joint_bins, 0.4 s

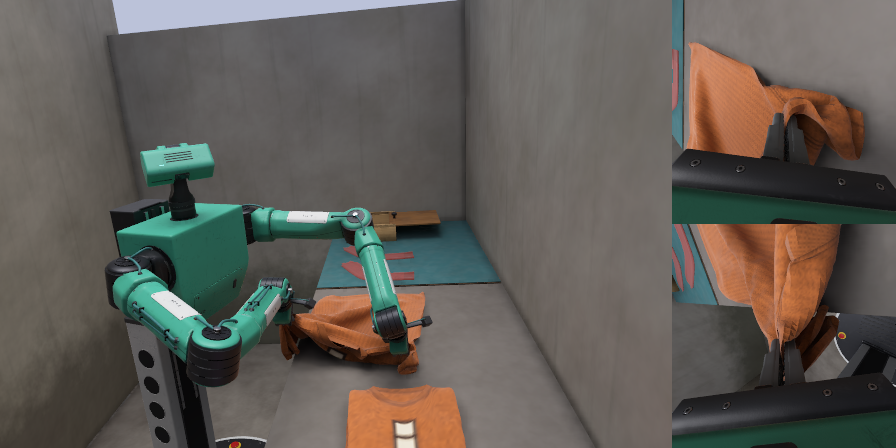R joints 82 24 -98 129 79 -43 87, 317 99 160, -21 65 -73, 24 -69 -68, 3. L joints 91 12 -121 74 -99 101 -103, 647 197 62, -4 69 -72, 24 -69 -68, 3. Torso joints 637. Base. Camera 1049 -1055 840, -41 87 -28, 91 41 -8

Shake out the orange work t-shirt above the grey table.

116 128 114 124 108 131 127 0 129 134 130 133 129 124 129 0 128 128 128 128
